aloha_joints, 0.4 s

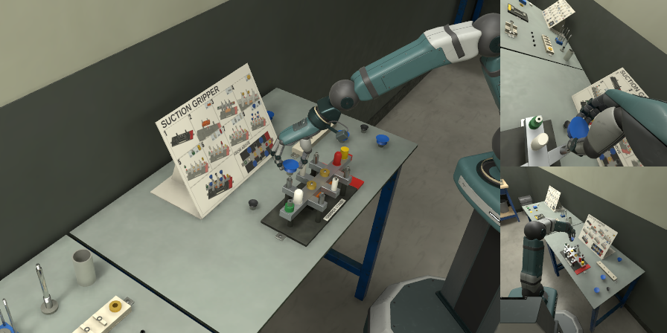R joints 19 22 103 18 1, 625 -173 1001, 2 1 -100, 94 -33 1, 34, tips 16 21 124, 25 69 125, 7 69 125. Torso joints 593. Base. Camera 1161 869 1906, -29 -73 -62, -94 34 5
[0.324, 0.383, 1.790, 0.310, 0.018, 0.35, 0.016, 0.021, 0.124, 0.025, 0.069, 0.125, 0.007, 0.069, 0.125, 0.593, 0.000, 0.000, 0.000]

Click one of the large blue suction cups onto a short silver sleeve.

[0.368, 0.393, 1.830, 0.261, 0.013, 0.19, 0.017, 0.041, 0.119, 0.023, 0.059, 0.122, 0.006, 0.058, 0.121, 0.593, 0.000, 0.000, 0.000]
